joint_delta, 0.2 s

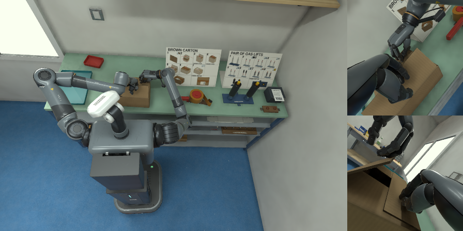R joints 30 29 -10 99 90 -74 -48, 586 -62 958, 10 50 -86, 13 85 51, 0, tips 15 46 120, 24 52 125, 6 52 126, -13 48 121. L joints 105 60 -92 135 70 -65 84, 459 -10 1016, -10 5 -99, -94 33 11, 22, tips 17 -27 124, 25 -66 125, 6 -65 124, -14 -65 121. Torso joints 621. Base. Camera -320 -156 2044, 49 -9 -86, -5 -100 8

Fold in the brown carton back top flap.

R503499496491498498498500t502499501i499493498m500495498r500500500 L477507459479429527519502t500500500i500500500m500497501r500497500 T498 B500500500
